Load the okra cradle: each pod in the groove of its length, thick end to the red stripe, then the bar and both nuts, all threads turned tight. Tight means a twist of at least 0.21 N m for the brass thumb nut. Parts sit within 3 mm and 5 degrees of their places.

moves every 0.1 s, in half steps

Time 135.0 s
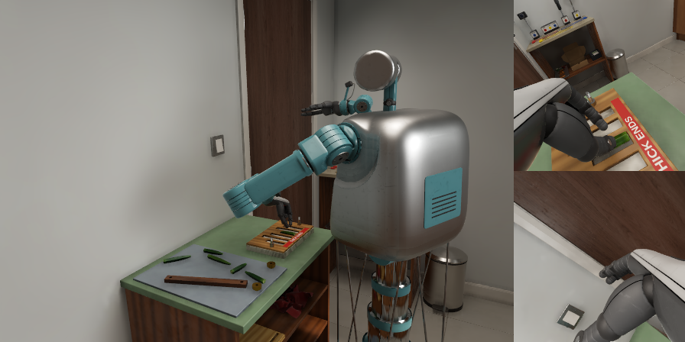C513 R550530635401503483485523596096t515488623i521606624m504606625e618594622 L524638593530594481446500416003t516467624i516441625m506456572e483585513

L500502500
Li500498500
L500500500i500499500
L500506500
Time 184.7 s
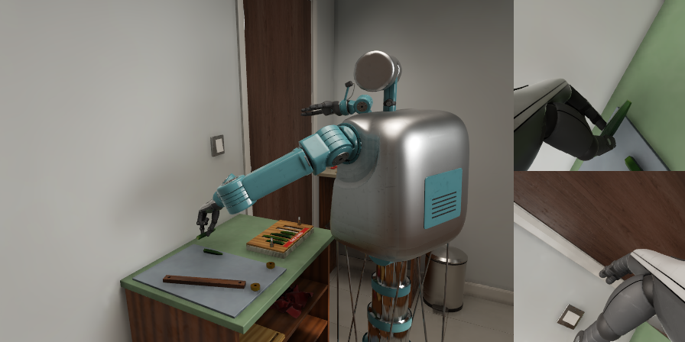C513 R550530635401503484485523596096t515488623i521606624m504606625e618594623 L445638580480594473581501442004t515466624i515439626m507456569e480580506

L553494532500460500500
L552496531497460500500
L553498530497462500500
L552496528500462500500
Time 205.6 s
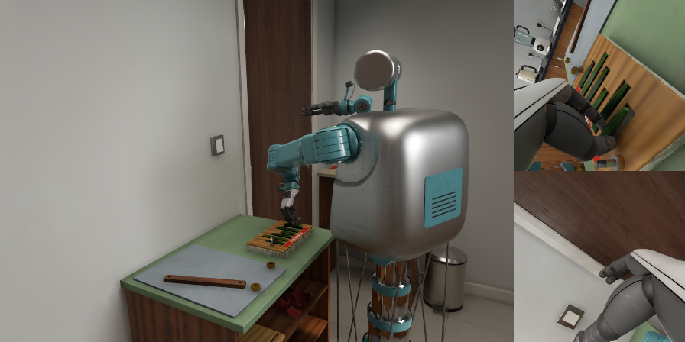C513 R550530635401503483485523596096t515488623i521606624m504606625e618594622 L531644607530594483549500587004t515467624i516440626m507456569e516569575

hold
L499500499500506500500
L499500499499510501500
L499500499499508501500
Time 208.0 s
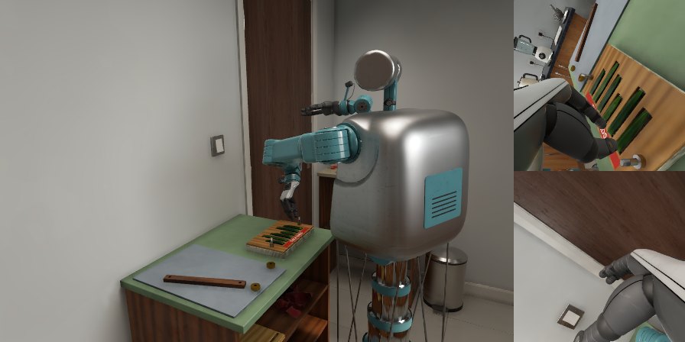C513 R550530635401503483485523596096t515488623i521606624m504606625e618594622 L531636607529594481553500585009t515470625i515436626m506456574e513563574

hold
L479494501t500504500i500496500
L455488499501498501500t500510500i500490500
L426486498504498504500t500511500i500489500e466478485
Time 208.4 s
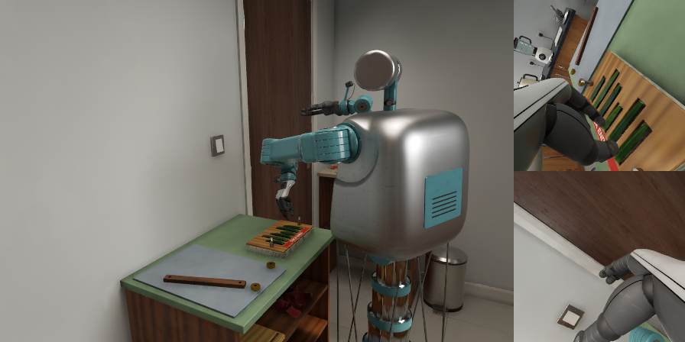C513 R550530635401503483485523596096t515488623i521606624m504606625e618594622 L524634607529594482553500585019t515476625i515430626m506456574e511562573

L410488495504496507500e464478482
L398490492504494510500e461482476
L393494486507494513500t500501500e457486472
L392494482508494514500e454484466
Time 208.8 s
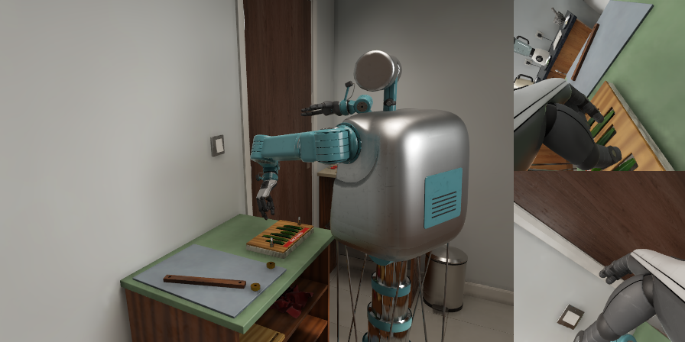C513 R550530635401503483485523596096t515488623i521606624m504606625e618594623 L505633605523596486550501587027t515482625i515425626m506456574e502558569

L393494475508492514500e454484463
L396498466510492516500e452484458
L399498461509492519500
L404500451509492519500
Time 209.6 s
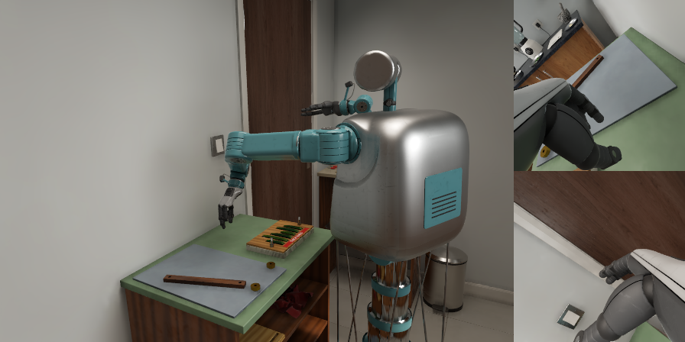C513 R550530635401503483485523596096t515488623i521606624m504606625e618594623 L464632586499600501538500592027t515482625i515425626m506456574e482552546

L443504411507490519500e464480421
L460506420505492517500e472488427
L476506434504494513500e479508434
L482506443504494510500e484544422
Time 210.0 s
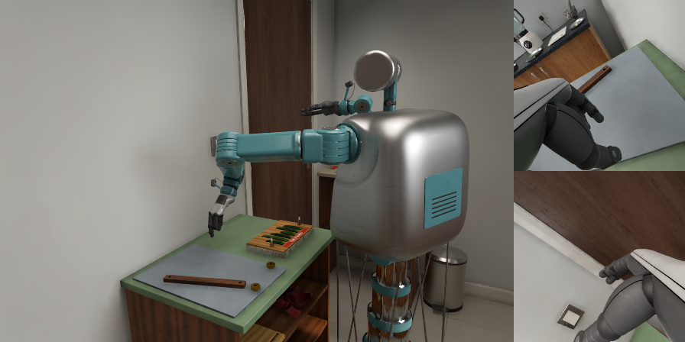C513 R550530635401503483485523596096t515488623i521606624m504606625e618594623 L454633568486599505532500595027t515482625i515425626m506456574e475550530

L483506439504494510500e490570408
L482506423504492513500e498578397
L484506416504492516500e507566397
L488506415504492516500e515554403
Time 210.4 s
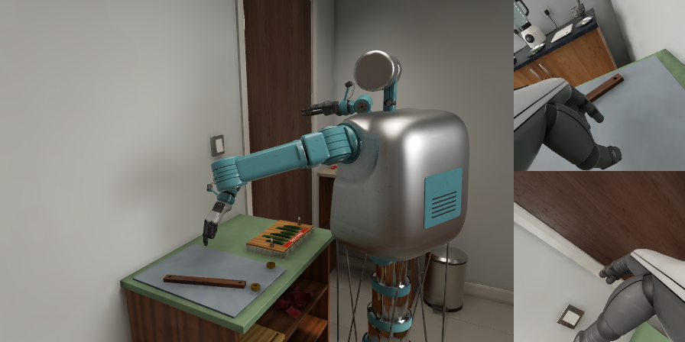C513 R550530635401503483485523596096t515488623i521606624m504606625e618594622 L450634554478597507528500596027t515482625i515425626m506456574e475565509

L494508418502494514500e521544409
L498510416504494513500e525536413
L501512419503494511500e529530417
L502512421503494511500e532524423
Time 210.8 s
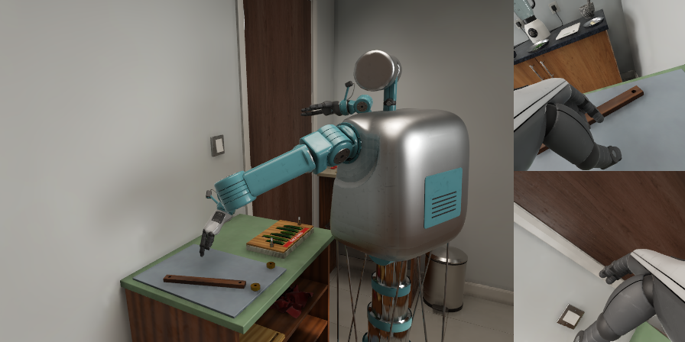C513 R550530635401503483485523596096t515488623i521606624m504606625e618594622 L449636535467594508523500597027t515482625i515425626m506456574e480572490

L506512422501494510500e533518427
L509514422503494509500e536514427
L509516422503494509500e539510430
L509516431501496507500e537506440
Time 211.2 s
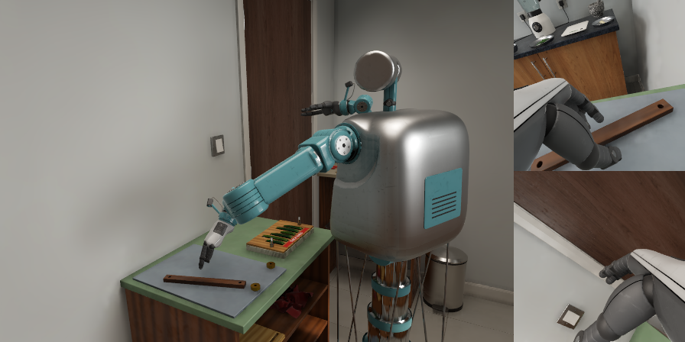C513 R550530635401503483485523596096t515488623i521606624m504606625e618594623 L450638519460591509520499598027t515482625i515425626m506456574e487575475

L509514442500498506500e532504453
L507510463e521504472
L502506484499498501500
L500502497
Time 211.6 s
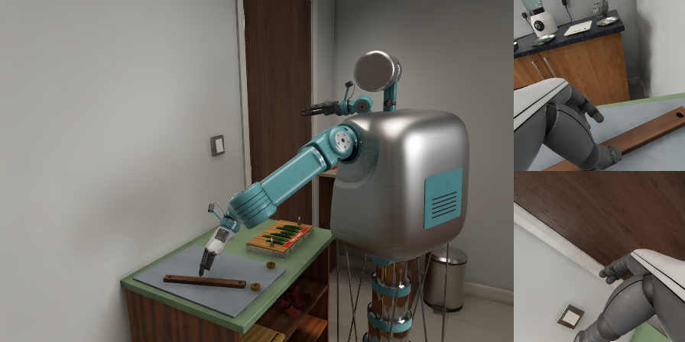C513 R550530635401503483485523596096t515488623i521606624m504606625e618594623 L451640513459591508519500598027t515482625i515425626m506456574e491575468

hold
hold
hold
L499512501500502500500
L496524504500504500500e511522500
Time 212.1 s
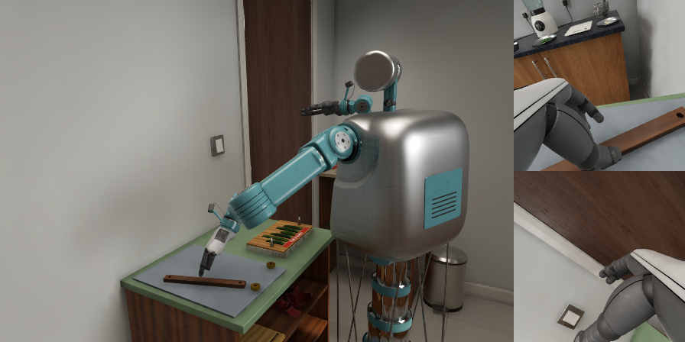C513 R550530635401503483485523596096t515488623i521606624m504606625e618594623 L451641513458591508519500598027t515482625i515425626m506456574e492576469

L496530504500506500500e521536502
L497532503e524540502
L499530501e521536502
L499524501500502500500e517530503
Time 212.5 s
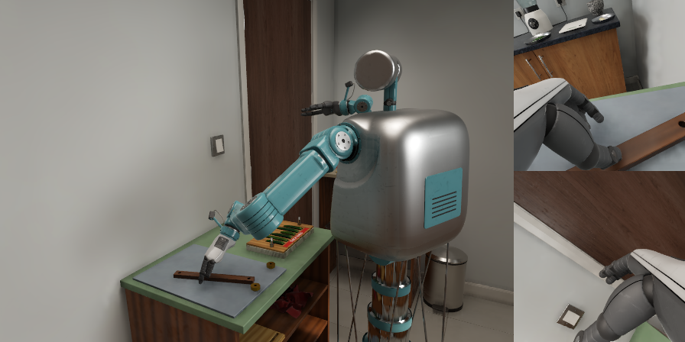C513 R550530635401503483485523596096t515488623i521606624m504606625e618594622 L450647514459591509522500598027t515482625i515425626m506456574e496584469

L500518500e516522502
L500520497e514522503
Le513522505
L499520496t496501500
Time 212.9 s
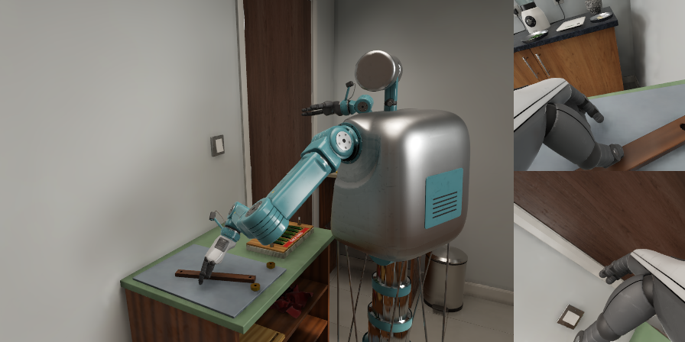C513 R551530635401503483485523596096t515488623i521606624m504606625e618594623 L450648514458590511523498597026t519481624i515425626m506456574e499587469

Lt494501500
hold
Lt493501500
Lt492501500
Lt491500500
hold
L503508497t490500500
L506494500t490500500
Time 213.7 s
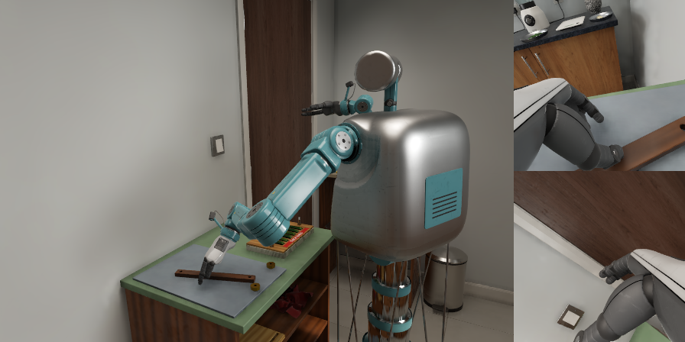C513 R551530635401503483485523596096t515488623i521606624m504606625e618594623 L450648514458590512523498597027t518482624i515425626m506456574e499587468

L515478510494498500500t489500500
L528468526496500507500e511526514
L535472533497500511500t502500500e525544518
L533488532498500510500t506500500e514530520
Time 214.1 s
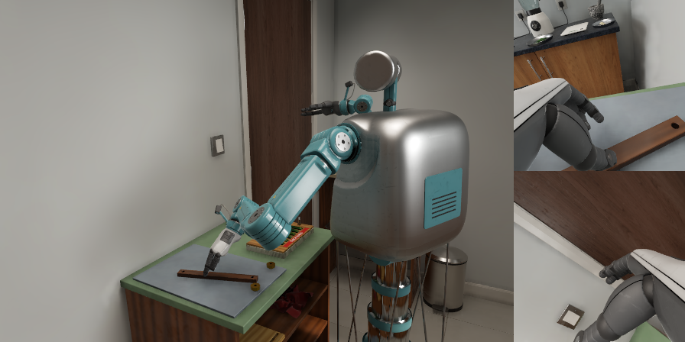C513 R550530635401503483485523596096t515488623i521606624m504606625e618594623 L455642518455589509522501597027t508482624i515425626m506456574e501592471

L523498522500500506500t507500500e494504514
Lt504500500e490494507
L501502501
hold
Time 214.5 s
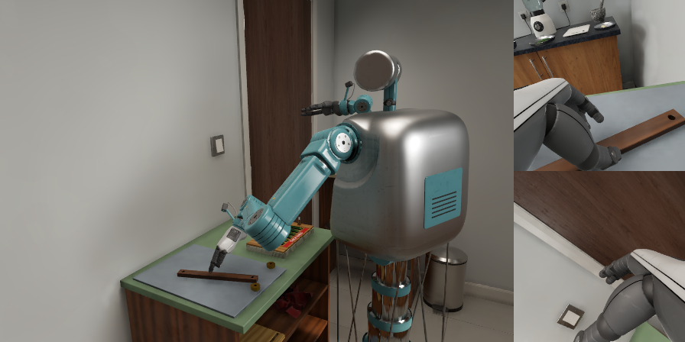C513 R550530635401503483485523596096t515488623i521606624m504606625e618594622 L458642521453588509522502597027t515482624i515425626m506456574e500592473

hold
L506510500501500501500
L510518499503500503500e518516496
L510524499504502502500e526522495
L510526499e524520496
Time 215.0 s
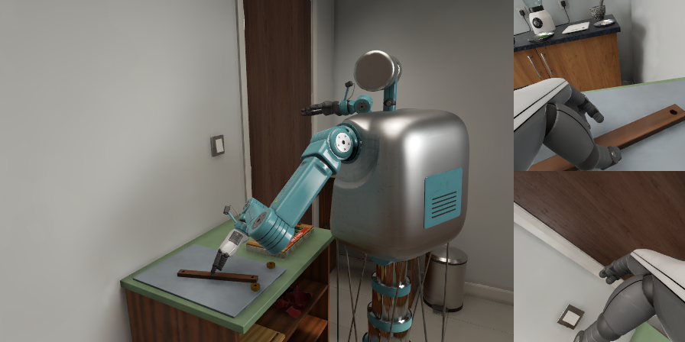C513 R550530635401503483485523596096t515488623i521606624m504606625e618594623 L459645521452587511523500597027t515482624i515425626m506456574e503595472

L506524500501500501500e520518501
L503518500e518516502
L500512500e516516502
L500508500e516514502
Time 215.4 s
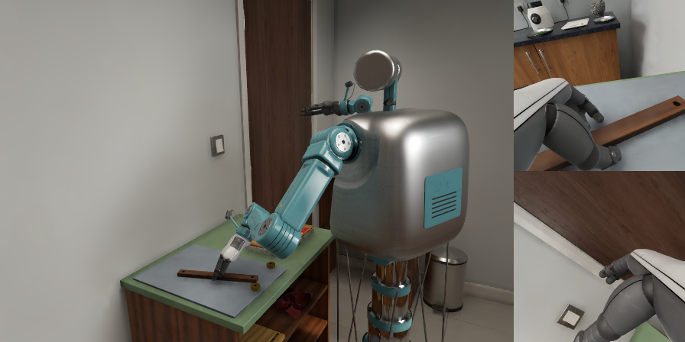C513 R550530635401503483485523596096t515488623i521606624m504606625e618594623 L460649521451587511523500597027t515482624i515425626m506456574e507599473

L500506500e516512502
Le513510502
hold
hold
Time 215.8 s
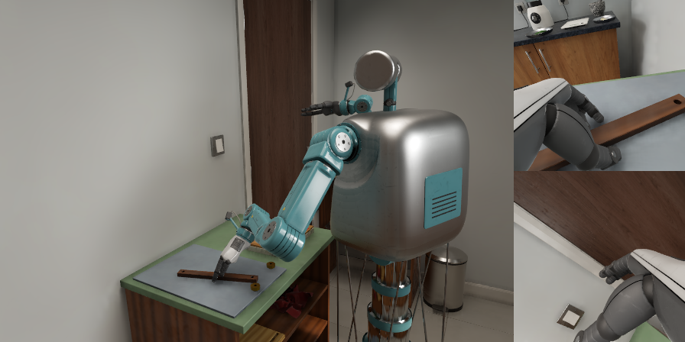C513 R550530635401503483485523596096t515488623i521606624m504606625e618594623 L460650521451587511523500597027t515482624i515425626m506456574e510601473

hold
Lt500495500i500507499
hold
Li500506500
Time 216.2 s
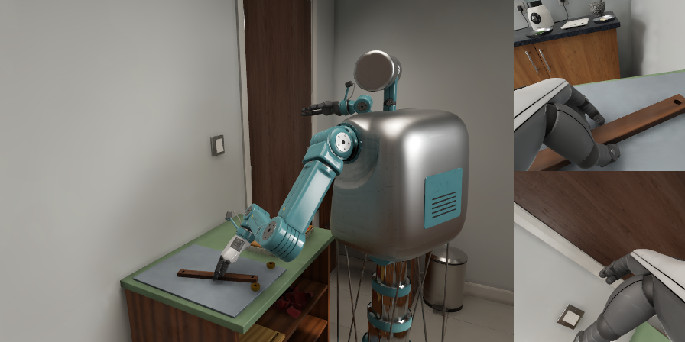C513 R550530635401503483485523596096t515488623i521606624m504606625e618594623 L460650521451587511523500597020t515478624i515430625m506456574e509601473

Lt500496500i500504500
Lt500496500i500504500
Lt500496500i500506500
Lt500496500
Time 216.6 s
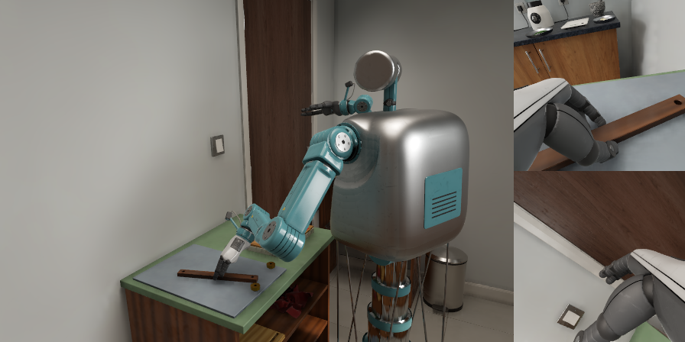C513 R550530635401503483485523596096t515488623i521606624m504606625e618594623 L460650521451587511523500597014t515474624i515435626m506456574e509601473

Lt500496500i500505500
Lt500497499i500504499
Lt501492498i501508497m500500498
Lt501487497i502512496m500500497
Lt501487496i502512496m500500497
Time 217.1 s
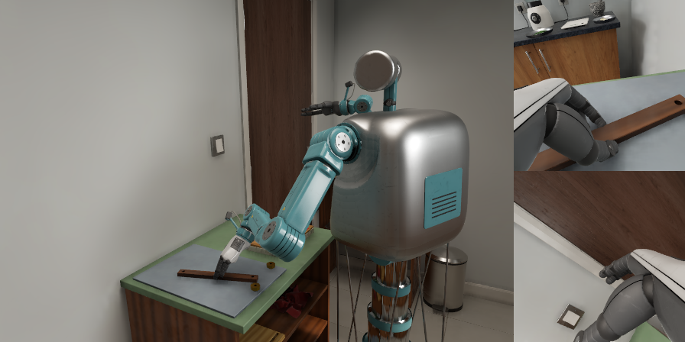C513 R550530635401503483485523596096t515488623i521606624m504606625e618594623 L460650521451587511523500597012t515473624i515437625m506456573e509601473

L501488504t501486496i502512496m500500497
L501468513m500500497e503506509
L502458528501502501500t501487497i502513496m500500497e533538526
L505464534500504500500m500500497e579576554
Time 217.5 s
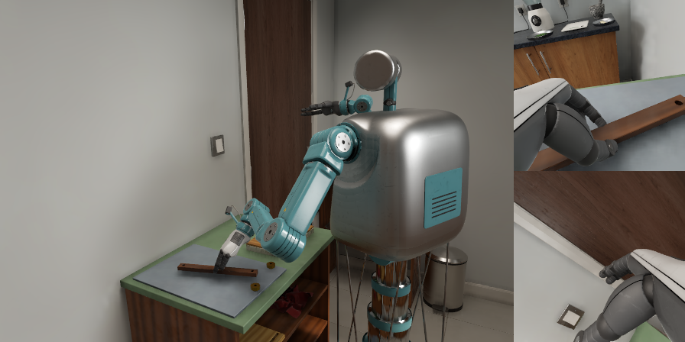C513 R550530635401503483485523596096t515488623i521606624m504606625e618594622 L460646523451586512523500597011t515472624i516437625m506456569e512604475

L509474533e590580569
L509476533499502501500m500500497e572558570
L508476534499504501500e548538565
L516474554500508500500m500500497e539530570
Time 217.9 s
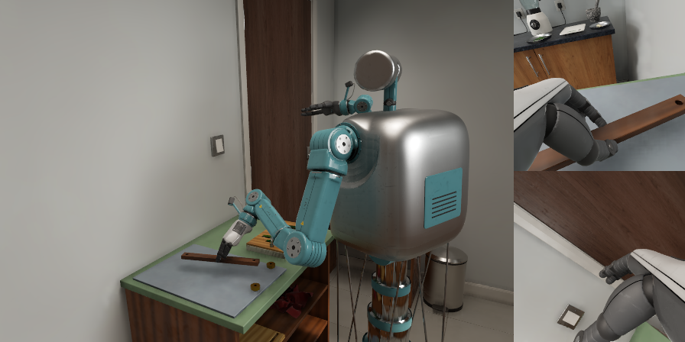C513 R550530635401503484485523596096t515488623i521606624m504606625e618594623 L462639531452587513526500597011t515472624i516437625m506456565e527617490

L526470580500516500500e535526580
L536472596501526501500e535520574
L543476594500534503500
L543482580500538500500
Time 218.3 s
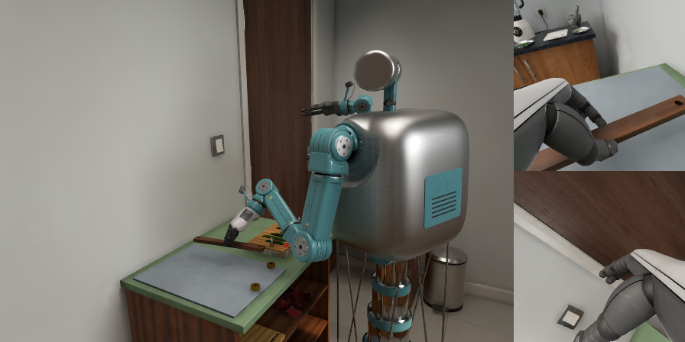C513 R550530635401503484485523596096t515488623i521606624m504606625e618594622 L469634549454587521542500591011t515472624i516437625m506456563e533621504

L541486566500540500500
L540492556500540500500
L538494549500540500500
L537494542501540499500
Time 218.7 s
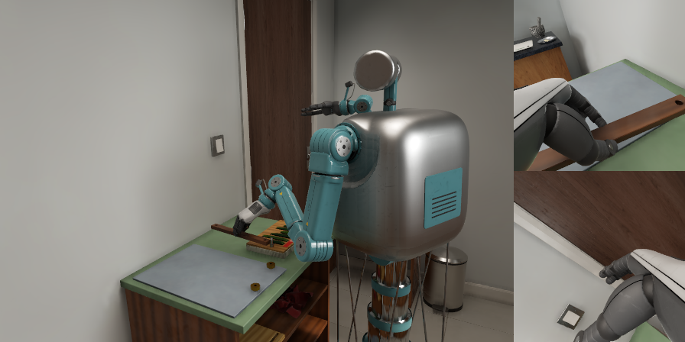C513 R550530635401503483485523596096t515488623i521606624m504606625e618594622 L478632562462587532566501575011t515472624i516437625m506456563e535621504

L536496538501540499500
L535496533500540500500e517502481
L535498531501540501500
L536498529501540501500
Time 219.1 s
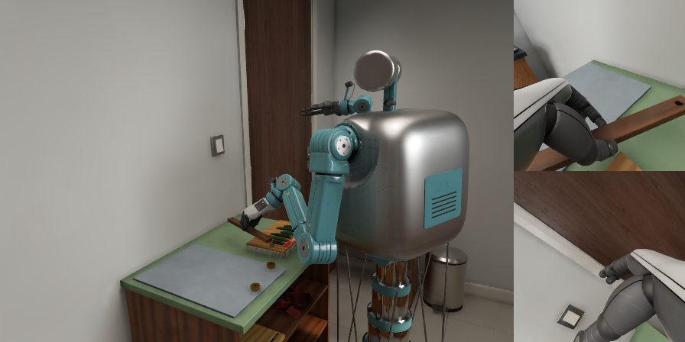C513 R550530635401503483485523596096t515488623i521606624m504606625e618594622 L485631569472587541583500556011t515472624i516437625m506456563e537621500

L535498525500540500500
L533498523501538499500
L533498523501538499500
L535500522500540500500
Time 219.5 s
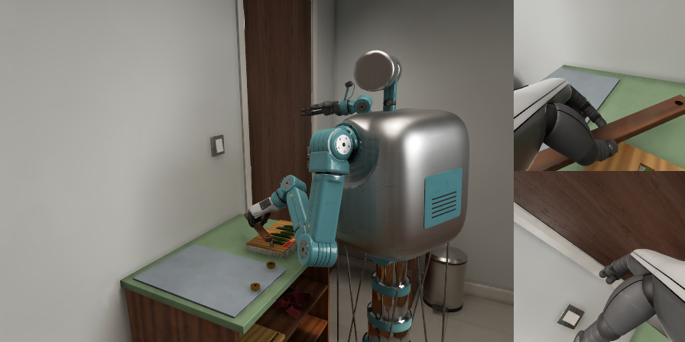C513 R550530635401503483485523596096t515488623i521606624m504606625e618594623 L494630576486586548596500527011t515472624i516437625m506456563e535620494

L535500522500540500500e474488470
L535500522500540500500
L535500519500540500500
L538500519500540500500
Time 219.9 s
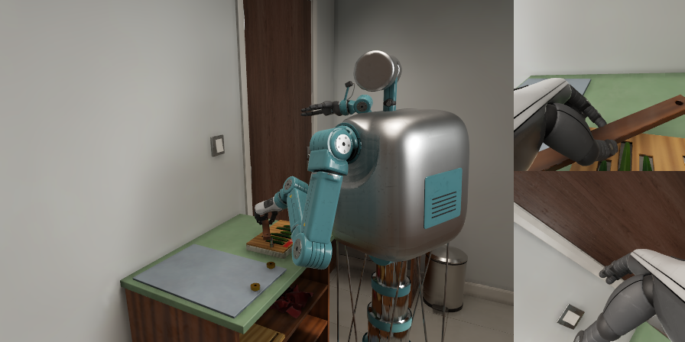C513 R550530635401503483485523596096t515488623i521606624m504606625e618594623 L502631580501587550600501498011t515472624i516437625m506456563e530617488

L539500518501540499500
L539502518501540499500
L542504518500540500500
L545504518500538500500e466484491
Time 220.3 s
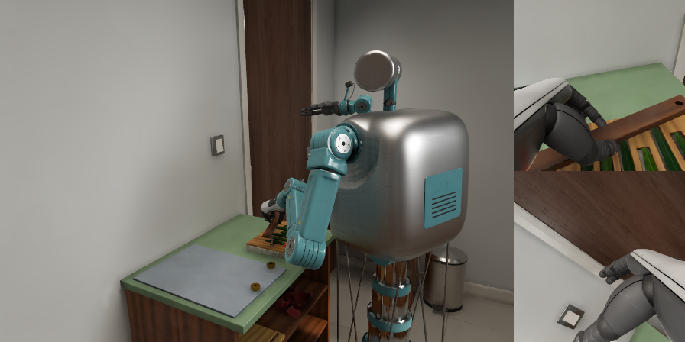C513 R550530635401503483485523596096t515488623i521606624m504606625e618594623 L511631584515587548595500469011t515473624i516437625m506456563e525614484

L545504518500536500500
L539504515500530500500
L534506512500524500500
L521504508501514499500
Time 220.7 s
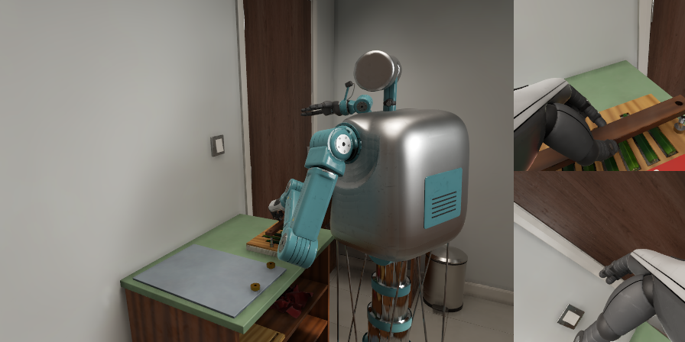C513 R550530635401503483485523596096t515488623i521606624m504606625e618594623 L520632587525587543586500449011t515473624i516437625m506456563e520612484

hold
L501500499
hold
hold
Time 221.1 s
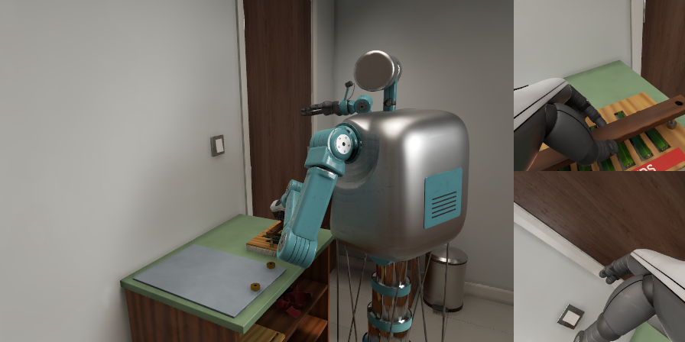C513 R550530635401503483485523596096t515488623i521606624m504606625e618594623 L521632587527586543585500447011t515473624i516437625m506456563e520612484

L500504503497500500500
L500510503497498500500
L500512503
L499512501
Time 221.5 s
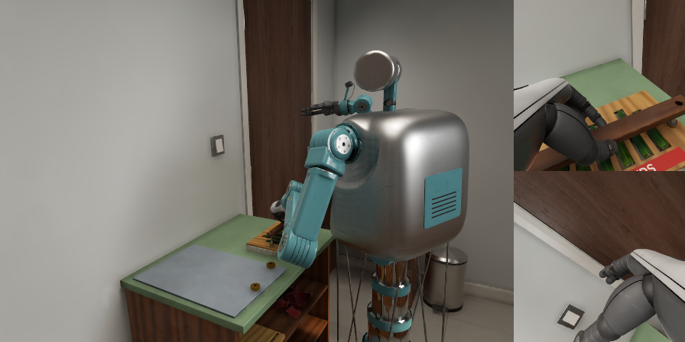C513 R550530635401503483485523596096t515488623i521606624m504606625e618594623 L521634588526587542585500447011t515473624i516437625m506456563e521613484

L500510500
L500508500
L500508500
L500510500
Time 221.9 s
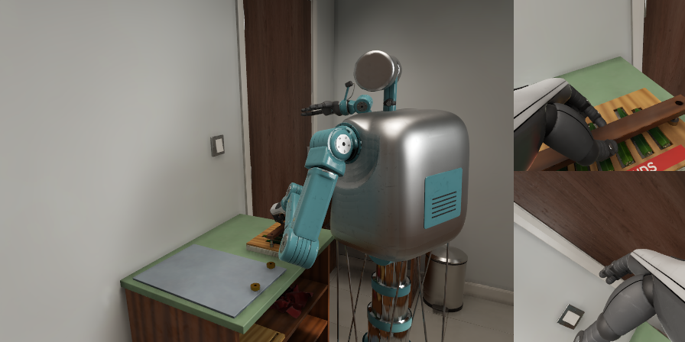C513 R550530635401503483485523596096t515488623i521606624m504606625e618594623 L521636588526587542585500448011t515473624i516437625m506456563e521613484

L500512500
L500514500
L500514500
L500514500
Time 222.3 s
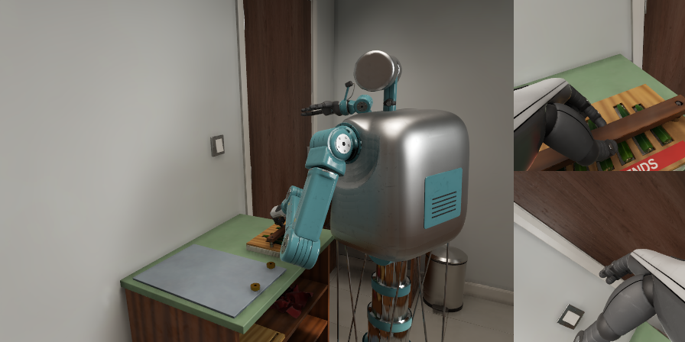C513 R550530635401503483485523596096t515488623i521606624m504606625e618594623 L521639588526587542585500448011t515473624i516437625m506456563e522613483

L500514500
L500514500
L500510500
L500506500
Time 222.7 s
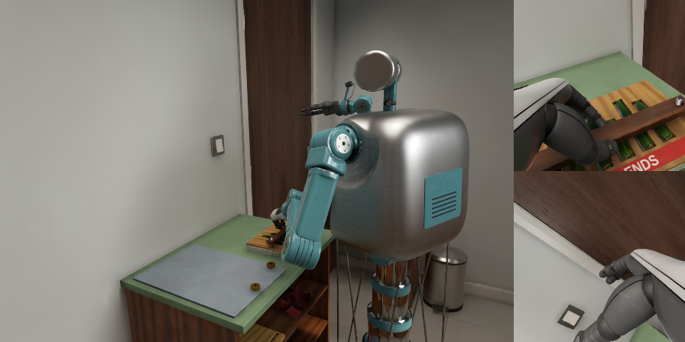C513 R550530635401503483485523596096t515488623i521606624m504606625e618594623 L521642588526587542585500448011t515472624i516437625m506456563e523613483

hold
hold
Lt502486497i501512497m500499499
hold
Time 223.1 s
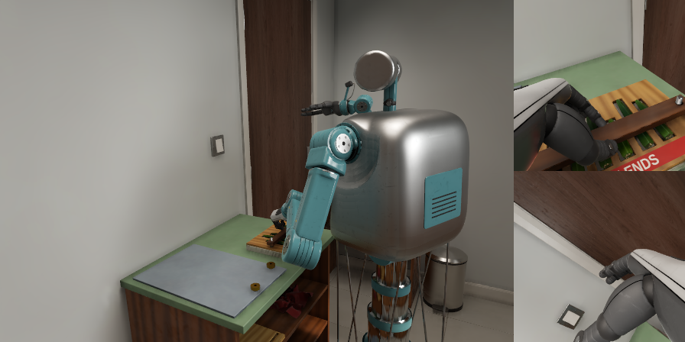C513 R550530635401503483485523596096t515488623i521606624m504606625e618594623 L521642588526587542585500448011t515472624i515437625m506455563e523613482

hold
Lt501494498i501507498
Lt500501500i500501500m500501501
Lt500501500i500499500
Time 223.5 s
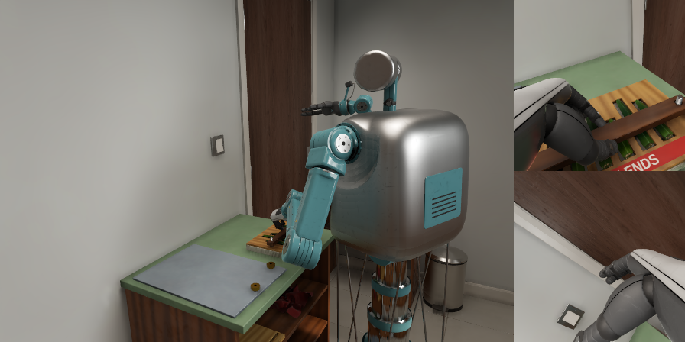C513 R550530635401503483485523596096t515488623i521606624m504606625e618594623 L521642588526587542585500448013t515473624i515436626m506455563e523613482

Lt500501500i500498500
Lt500502500
Lt500503500i500498500
Lt500507500i500493500m500501503
Lt500505500i500493500m500501507
